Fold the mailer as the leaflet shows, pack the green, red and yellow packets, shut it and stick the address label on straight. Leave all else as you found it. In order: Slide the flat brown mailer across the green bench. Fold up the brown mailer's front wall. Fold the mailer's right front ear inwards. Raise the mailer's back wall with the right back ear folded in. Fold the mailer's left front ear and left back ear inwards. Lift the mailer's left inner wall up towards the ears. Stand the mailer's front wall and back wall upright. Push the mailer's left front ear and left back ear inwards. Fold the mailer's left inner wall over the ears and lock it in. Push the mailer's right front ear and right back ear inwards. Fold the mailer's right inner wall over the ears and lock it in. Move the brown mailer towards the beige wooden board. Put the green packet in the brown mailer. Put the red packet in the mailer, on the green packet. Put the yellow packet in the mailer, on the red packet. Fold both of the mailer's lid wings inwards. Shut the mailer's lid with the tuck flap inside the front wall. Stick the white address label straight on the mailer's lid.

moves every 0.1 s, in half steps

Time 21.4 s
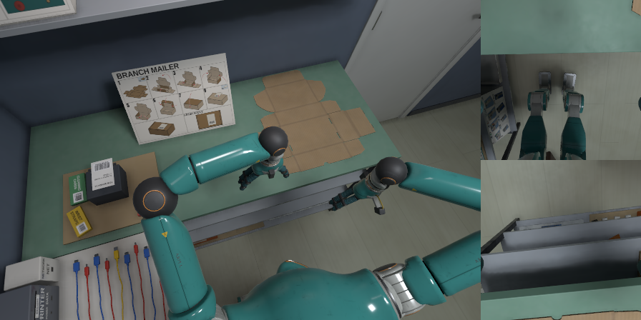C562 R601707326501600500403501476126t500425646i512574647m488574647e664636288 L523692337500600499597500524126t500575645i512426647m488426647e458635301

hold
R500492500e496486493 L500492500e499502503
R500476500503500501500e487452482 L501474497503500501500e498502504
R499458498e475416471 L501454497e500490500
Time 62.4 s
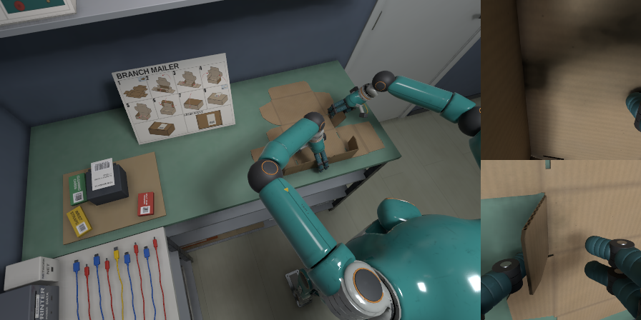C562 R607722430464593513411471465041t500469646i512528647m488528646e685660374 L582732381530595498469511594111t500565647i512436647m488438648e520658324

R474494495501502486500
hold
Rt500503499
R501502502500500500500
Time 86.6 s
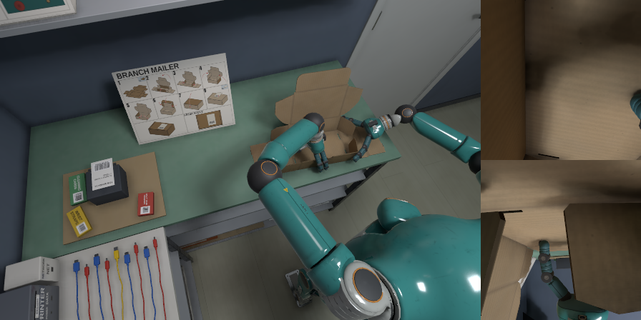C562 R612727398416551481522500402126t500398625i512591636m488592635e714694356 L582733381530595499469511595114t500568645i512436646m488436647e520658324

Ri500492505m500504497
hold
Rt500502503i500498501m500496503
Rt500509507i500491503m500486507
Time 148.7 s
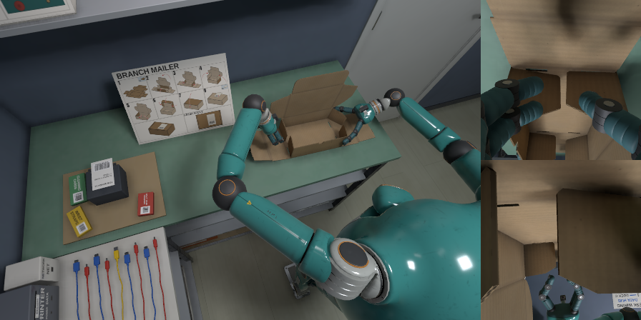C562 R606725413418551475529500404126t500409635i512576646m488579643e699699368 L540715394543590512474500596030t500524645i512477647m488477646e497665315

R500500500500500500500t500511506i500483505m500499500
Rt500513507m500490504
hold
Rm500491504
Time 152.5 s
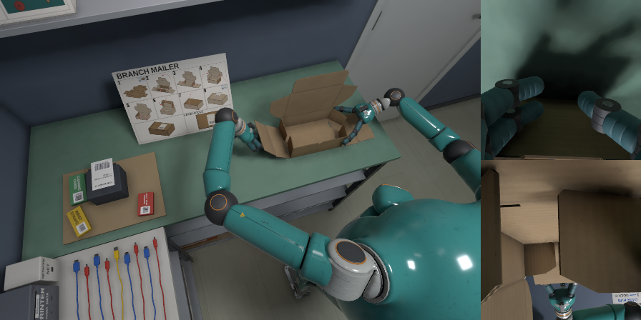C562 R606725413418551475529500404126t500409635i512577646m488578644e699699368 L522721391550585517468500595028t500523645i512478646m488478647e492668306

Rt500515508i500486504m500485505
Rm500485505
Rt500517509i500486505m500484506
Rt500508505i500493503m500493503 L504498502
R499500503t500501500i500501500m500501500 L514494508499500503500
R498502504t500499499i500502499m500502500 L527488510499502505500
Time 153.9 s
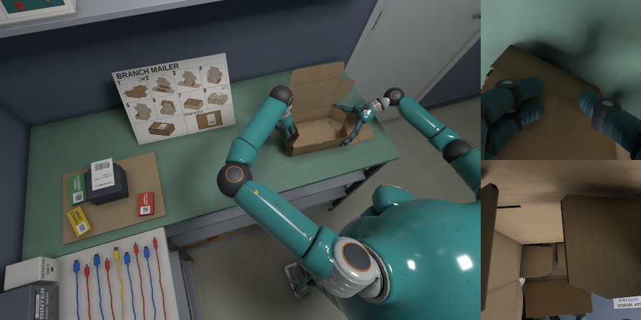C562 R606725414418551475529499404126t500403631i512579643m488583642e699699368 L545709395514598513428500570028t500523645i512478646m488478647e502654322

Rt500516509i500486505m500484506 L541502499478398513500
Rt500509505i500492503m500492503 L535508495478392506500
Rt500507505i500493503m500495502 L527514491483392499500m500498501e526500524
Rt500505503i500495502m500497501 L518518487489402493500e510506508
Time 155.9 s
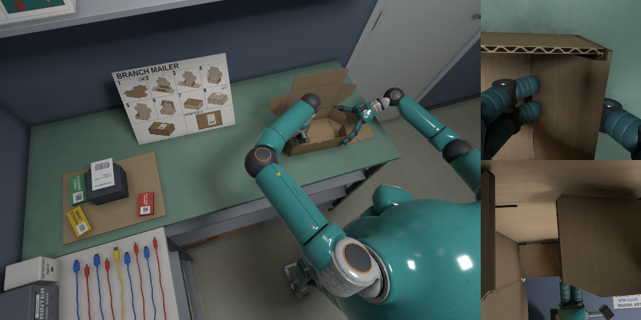C562 R606725414418551475529500404126t500406632i512577645m488581643e699699369 L556729395490599497403489477031t500525646i512475647m488477646e519662336

Lt500497499m500501500
Lt500493498i500505498m500504499
L500502500t500488496i500509497m500508498
L503502501t500479492i500516495m500516495
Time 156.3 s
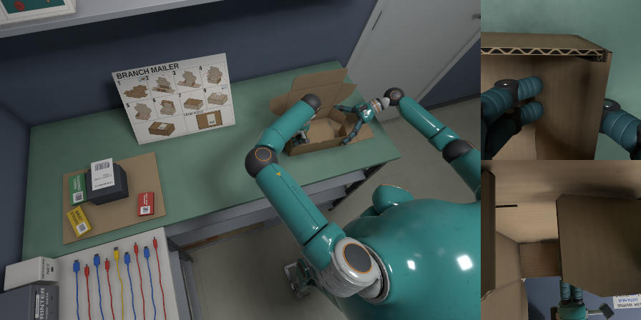C562 R606725414418551475529500404126t500406632i512577645m488581643e699699369 L556729395489599498403489477026t500522645i512479646m488479646e519662336

Lt500473487i500520493m500521492
L503500501501500497500
L503498501501500495500t500473487i500518494m500519493
L503496501502500492500
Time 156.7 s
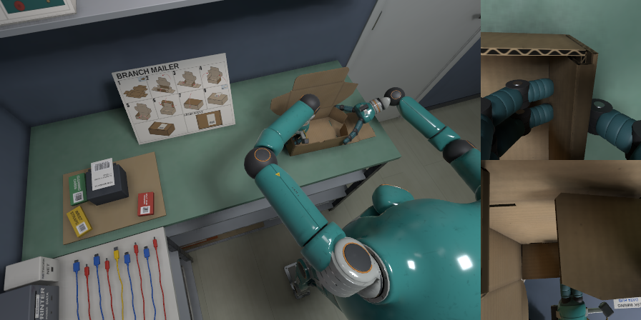C562 R606725414418551475529500404126t500405631i512578645m488582643e699699368 L555730395490600498403490476005t500512642i512489643m488490643e518662336

L503496501503500489500t500479490i500512496m500512496
L503496501503502489500m500513495
L503496501503502489500i500513495
L501494502503500489500t500479489i500514494m500515494
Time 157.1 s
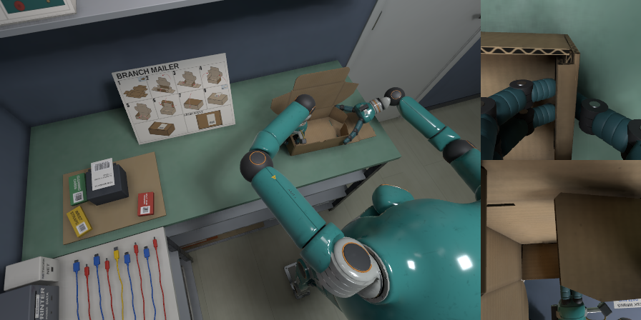C562 R606725414418551475529500404126t500404631i512578645m488582642e699699368 L555729395497600499403497477004t500511642i512490644m488490644e515663334

L500494500503500489500
L499496498503500489500
L497496499503500486500
L498496501503500486500
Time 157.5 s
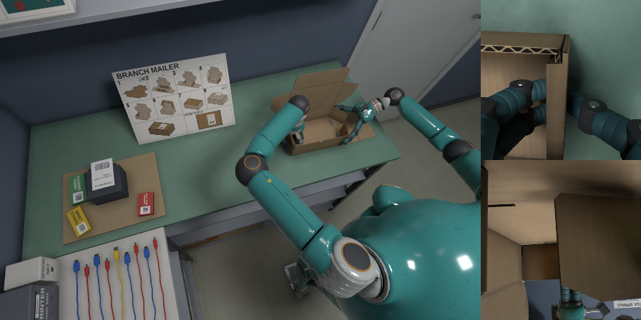C562 R606725414418551475529500404126t500404631i512578645m488582643e699699368 L554729395506600501403506476004t500510642i512489644m488490644e512664331

L498496501503500489500
L499498498501500490500t500480490i500516493m500517492
L500498500502500492500
L500498500501500495500e492496495
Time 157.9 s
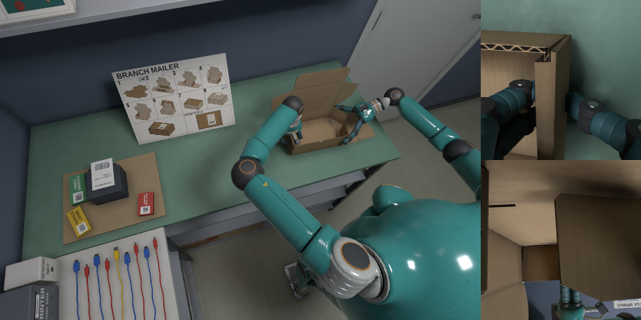C562 R606725414418551475529500404126t500404631i512578645m488582643e699699368 L554728395513599503404513476003t500510642i512489645m488489645e509665329

hold
L501500502498500508500
L501502502496500516500
L503504501496500521500
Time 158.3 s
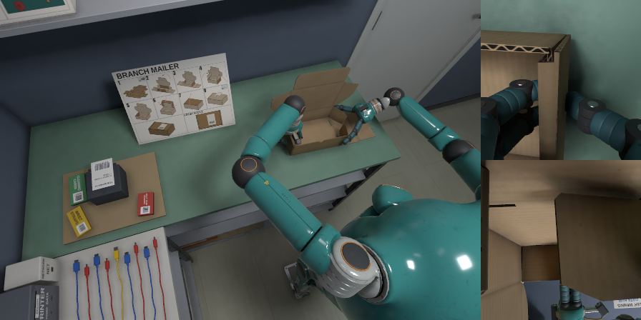C562 R606725414418551475529500404126t500404631i512578645m488582643e699699369 L554728395508600502403508476003t500510642i512489645m488489645e511663330

L502504499496500521500
L500502500497500514500
Lt500479489i500518492m500519491
hold
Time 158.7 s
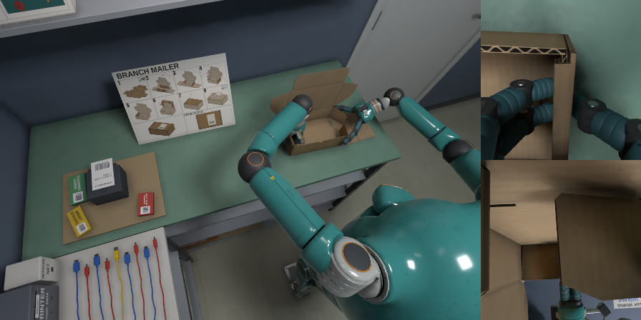C562 R606725414418551475529500404126t500405631i512578645m488582643e699699369 L554729395498600500403498476004t500510643i512489645m488490645e514662333

hold
Lt500484493i500512495m500514494
Lt500495498i500504499m500504499
Lt500501500i500499500m500499500
Lt500502500i500498500m500498500
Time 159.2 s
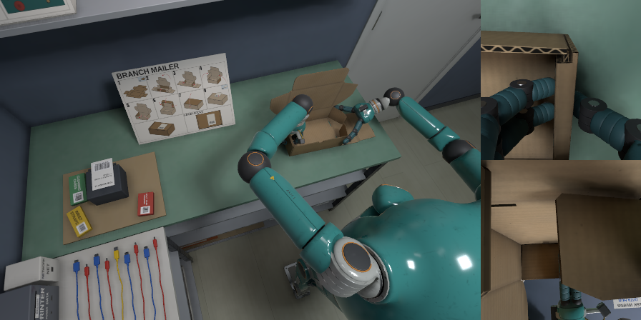C562 R606725414418551475529500404126t500405632i512578645m488582643e699699369 L554729395498600500403498476006t500512644i512489646m488489645e514662333

Lt500503499i500497499m500497499
Lt500504500i500496500m500496500
Lt500509501i500491501m500491501
hold
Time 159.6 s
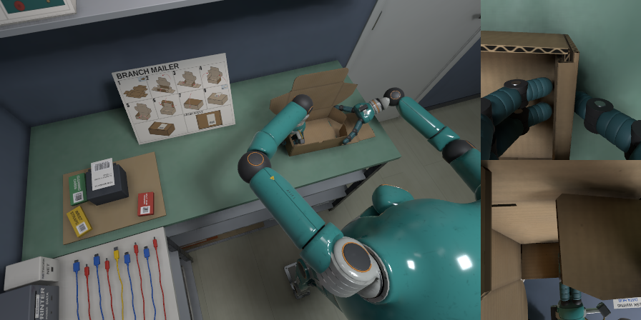C562 R606725414418551475529500404126t500405632i512578645m488581643e699699369 L554729395498600500403498476016t500517644i512484646m488484645e514662333

Lt500506501i500494501m500494501
Lt500503501m500497501
L499492503i500498500
L497456511501500497500t500502500m500499500
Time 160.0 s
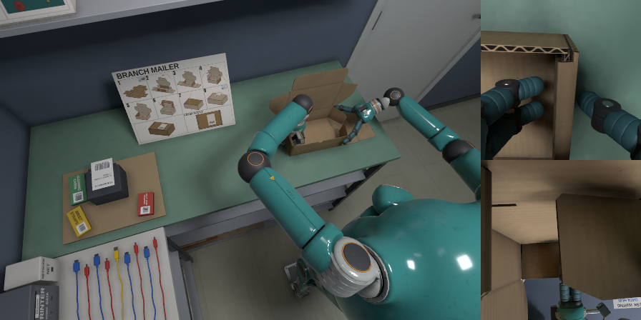C562 R606725414418551475529500404126t500405632i512578645m488581643e699699369 L554728395498600500403498476028t500523645i512478646m488478647e514662333

L492422519t500501500i500499500m500499500
L480414521501500497500
L469430519
L469466514
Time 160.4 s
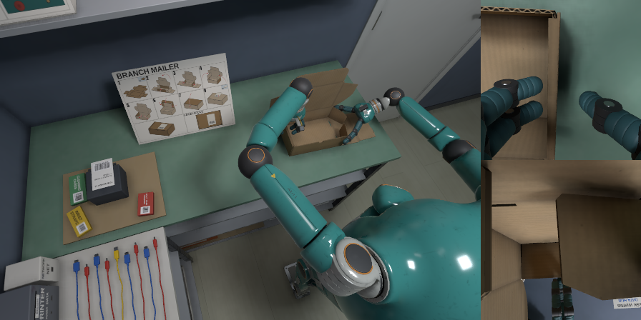C562 R606725414418551475529500404126t500405632i512578645m488581643e699699369 L550712399500600500403500476030t500524645i512477646m488477647e514654333

L477500509
L489518504
L497520502
L500520500e500502500
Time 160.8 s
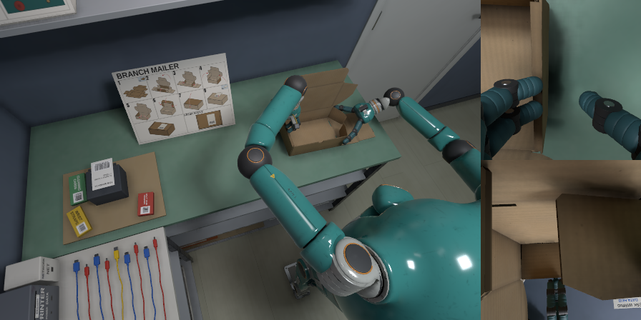C562 R606725414418551475529500404126t500405632i512578645m488581643e699699368 L547714400500600500403500476030t500524645i512477646m488477647e514655333

L500518500
L497514499
L497514499
Lm500498501
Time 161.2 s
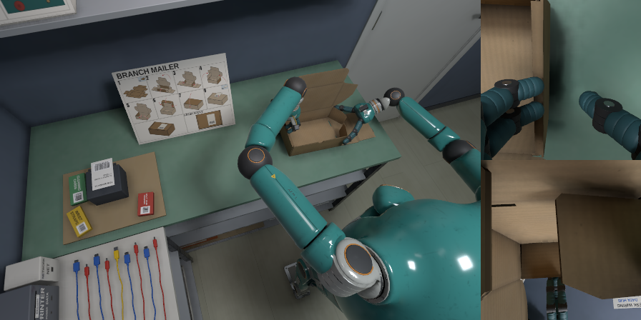C562 R606725414418551475529500404126t500405632i512578645m488581643e699699368 L547715400501600501403501477029t500524645i512478645m488479646e514655333

Li500498501
Li500497502m500497502
L497518499
L497522499m500496502
L497526499
Li500496503m500495502
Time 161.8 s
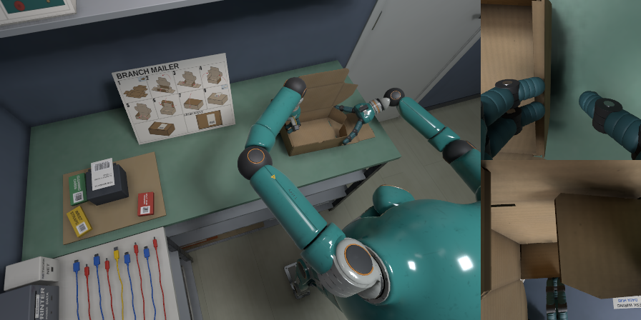C562 R606725414418551475529500404126t500405632i512577645m488581643e699699368 L547715400501600501403502477028t500524645i512479645m488479645e514655333

L495528499i500495503
Lm500494503
L495526499i500494504m500493503
hold
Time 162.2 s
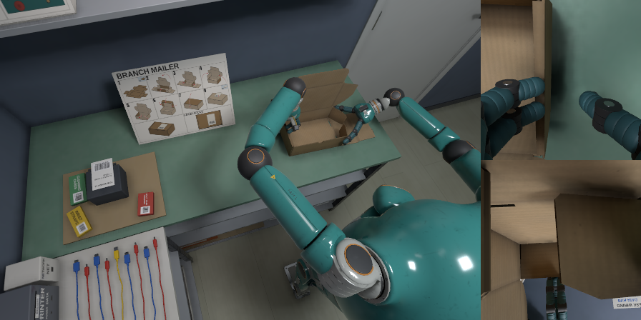C562 R606725414418551475529500404126t500405631i512577645m488581643e699699369 L547715400502600501403502477028t500524645i512479645m488479646e513655333

Li500493504m500492503
Lm500492503
Rt500502502i500499500 Li500492504m500492503
Rt500501500i500499500m500499500 Lm500491503
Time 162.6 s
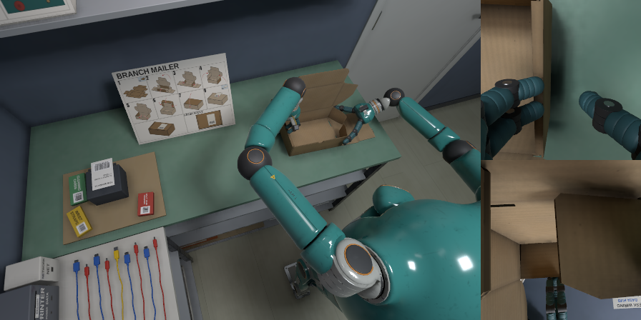C562 R606725414418551475529500404126t500404631i512577645m488580643e699699369 L547715400502600501403502477029t500524645i512478646m488478646e513655333

Rt500499499i500501499m500501499
Rt500498498i500503499m500503499 Li500492504
Rt500496497i500505498m500504498 Lm500491503
Rt500496496i500506496m500506496
Rt500496497i500522485m500520486
